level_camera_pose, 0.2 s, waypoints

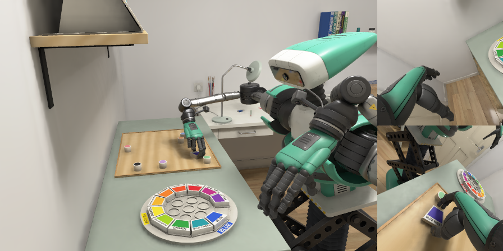R 28 538 1236, 0 100 0, 38 0 -92, 55, tips 15 12 124, 24 82 126, 7 82 125, -10 40 66, -21 39 60. L 184 315 496, 0 100 0, 91 0 42, 96, tips 15 12 123, 21 -106 124, 4 -106 125, -13 -107 122, -28 -104 102. Base. Camera 570, -1 32 95, 100 2 0
R507635559500600500538500408055t500500500i500500500m500500500r500500500l500500500 L546579374500600500591500542096t500500500i500500500m500500500r500500500l500500500 B500500500

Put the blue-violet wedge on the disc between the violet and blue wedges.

R507636559500600500538500408051t500503500i500497500m500497500 L546579374500600500592500540096 B500500501
